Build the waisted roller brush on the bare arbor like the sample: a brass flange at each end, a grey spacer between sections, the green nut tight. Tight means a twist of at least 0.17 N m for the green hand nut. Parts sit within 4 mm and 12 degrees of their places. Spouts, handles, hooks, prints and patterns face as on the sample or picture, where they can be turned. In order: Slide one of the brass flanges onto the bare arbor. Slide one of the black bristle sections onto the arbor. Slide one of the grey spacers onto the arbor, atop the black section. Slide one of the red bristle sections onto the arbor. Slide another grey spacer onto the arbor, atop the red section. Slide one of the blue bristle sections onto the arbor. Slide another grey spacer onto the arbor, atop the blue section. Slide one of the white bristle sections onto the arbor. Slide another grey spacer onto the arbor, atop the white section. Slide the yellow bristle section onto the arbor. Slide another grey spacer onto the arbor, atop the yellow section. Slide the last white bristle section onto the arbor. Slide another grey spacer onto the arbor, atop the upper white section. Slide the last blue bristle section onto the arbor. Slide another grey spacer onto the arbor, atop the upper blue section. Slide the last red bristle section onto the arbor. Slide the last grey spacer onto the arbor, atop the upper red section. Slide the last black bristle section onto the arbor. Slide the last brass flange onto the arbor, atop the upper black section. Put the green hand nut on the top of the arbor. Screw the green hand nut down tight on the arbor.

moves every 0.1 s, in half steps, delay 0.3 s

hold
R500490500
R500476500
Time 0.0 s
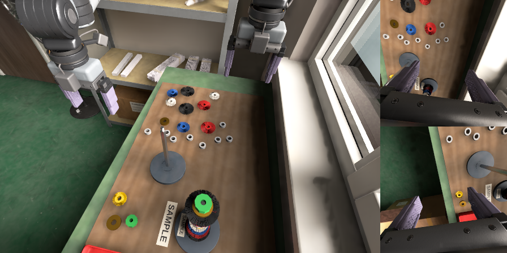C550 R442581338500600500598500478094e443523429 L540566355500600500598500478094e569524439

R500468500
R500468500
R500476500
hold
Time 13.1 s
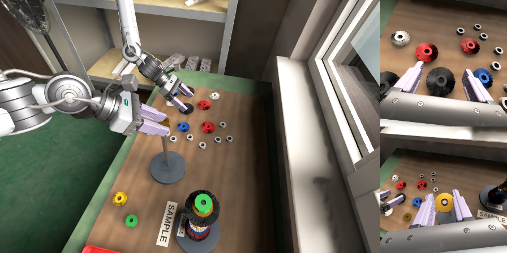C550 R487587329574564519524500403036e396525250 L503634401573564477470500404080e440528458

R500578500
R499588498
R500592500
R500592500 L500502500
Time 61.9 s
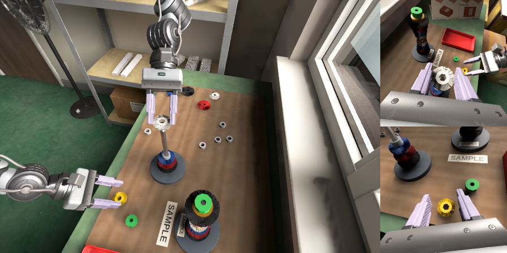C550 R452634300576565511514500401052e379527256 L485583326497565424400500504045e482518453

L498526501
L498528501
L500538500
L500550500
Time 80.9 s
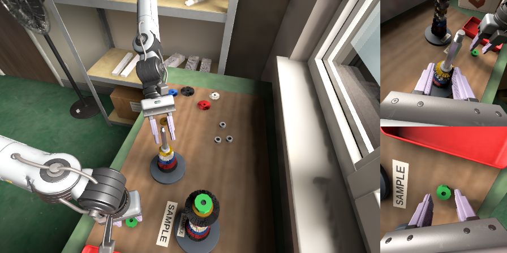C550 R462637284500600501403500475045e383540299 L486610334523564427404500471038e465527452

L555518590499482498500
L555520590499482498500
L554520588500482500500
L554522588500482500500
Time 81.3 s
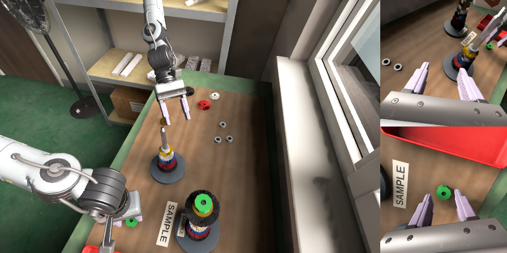C550 R462637284500600500403500475045e383540299 L496612355529565430408500461059e465520463

L554524588500482500500
L554524588500484500500
L554524588500484500500
L553528591500482500500
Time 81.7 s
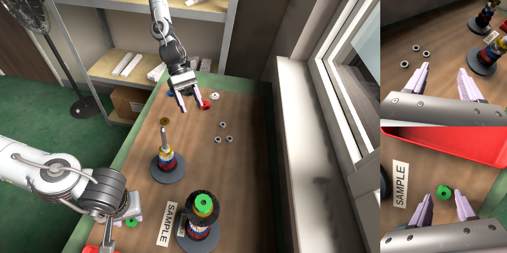C550 R462637284500600500403500475045e383540299 L508616375539564434414500449059e465515469

L552528589500482500500
L551528587500482500500
L551530587502482499500
L549534586502484499500
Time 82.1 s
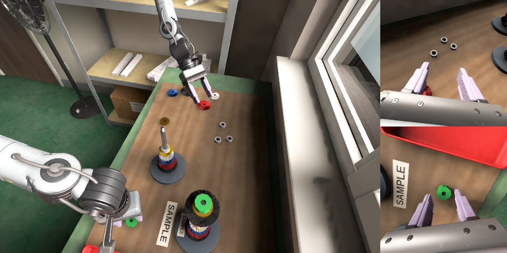C550 R462637284500600500403500475045e383540299 L520622395547564440421500439059e464513471

L546534579500486500500
L532534560500490500500
L518530540
L507518519
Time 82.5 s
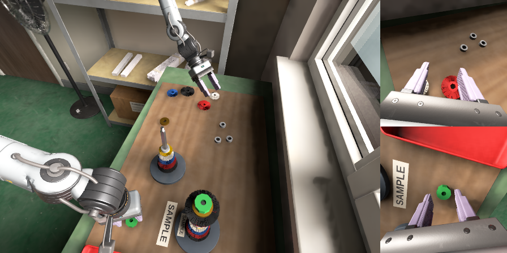C550 R462637284500600500403500475045e383540299 L531629414554564446430500429059e464515469

hold
hold
L498500501
L498504501
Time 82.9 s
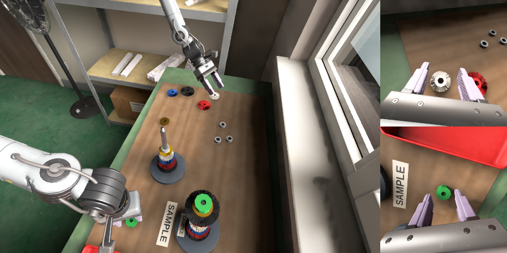C550 R462637284500600500403500475045e383540299 L536634423557564448433500426059e465519464

L500514500
L499526498
L499532498
L500530500500500500479
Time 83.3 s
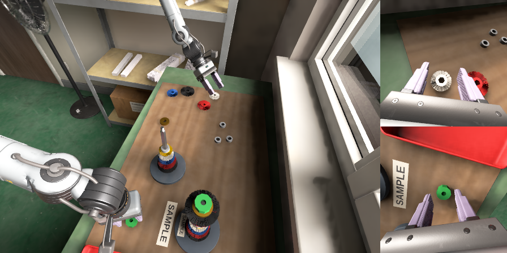C550 R462637284500600500403500475045e383540299 L536635424557564449433500426059e465520464

L500520500
L500510500
hold
hold
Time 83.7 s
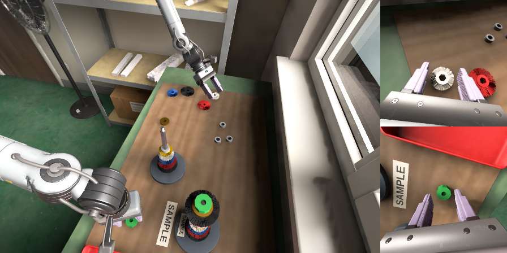C550 R462637284500600500403500475045e383540299 L536641423557564448433500426059e465525456

hold
hold
hold
hold
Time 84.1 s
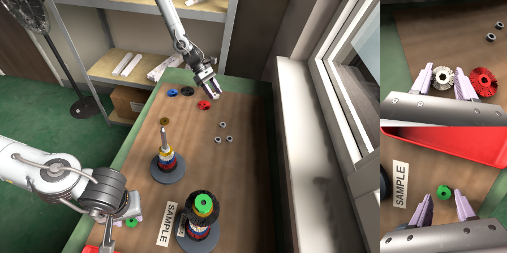C550 R462637284500600500403500475045e383540299 L536642423557564449433500426044e465526454

L497480493500500500490
L493456481
L482440466500506500500
L471434443500514500500
L463434428500522500500
L461436423498526501500
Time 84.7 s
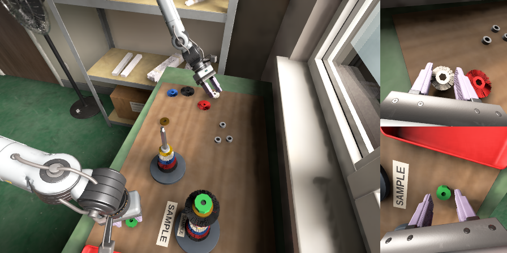C550 R462637284500600500403500475045e383540299 L535638421557565449433500426044e465522461

L460440419498526501500e508466527
L461442417497526499500
L458446415497526499500
L459448417500526500500
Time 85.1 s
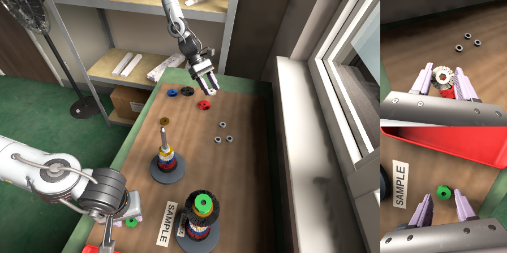C550 R462637284500600500403500475045e383540299 L528623407549565442423500436044e466511472

L457448418500528500500
L456448416498528501500
L456452416500526500500
L456452414500526500500
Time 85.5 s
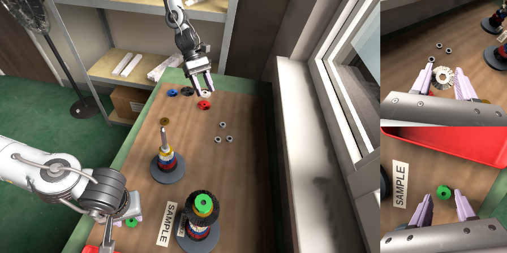C550 R462637284500600500403500475045e383540299 L518611389537564433412501452044e469506475

L457452414499526503500
L458454415501526502500
L456456414500528500500
L454458415500528500500
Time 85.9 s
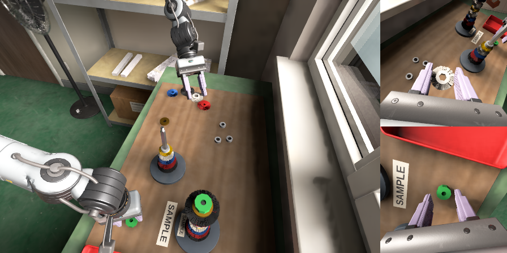C550 R462637284500600500403500475045e383540299 L509600371523564427404501471044e473504475

L455460412500526500500
L455462412500524500500
L455468412498522501500
L458476415500516500500
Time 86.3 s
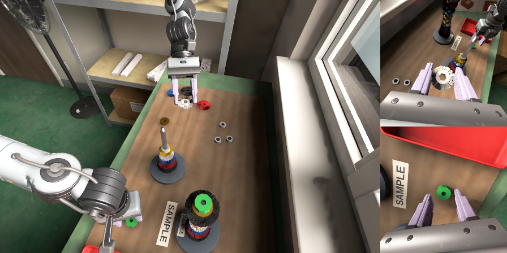C550 R462637284500600500403500475045e383540299 L499590352507565424400500491044e478507469

L467486431500508500500
L475496452
L487502477
L497500493
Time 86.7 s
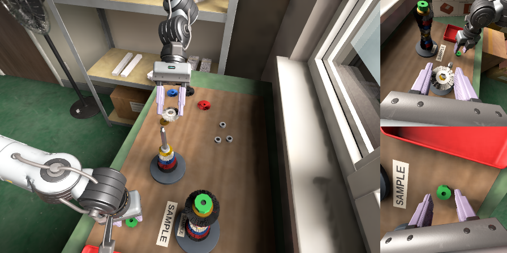C550 R462637284500600500403500475045e383540299 L489583333495564424400501507044e483514457

hold
hold
L499506496
L497514493
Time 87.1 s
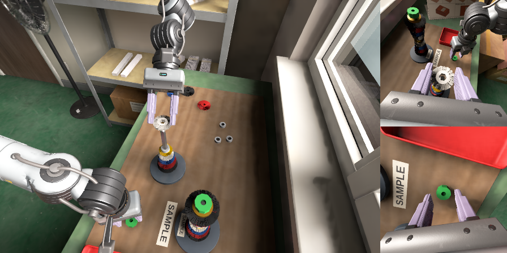C550 R462637284500600500403500475045e383540299 L485583326494564424400501508044e483517452

L496520495
L500522500
L500524500
L500528500
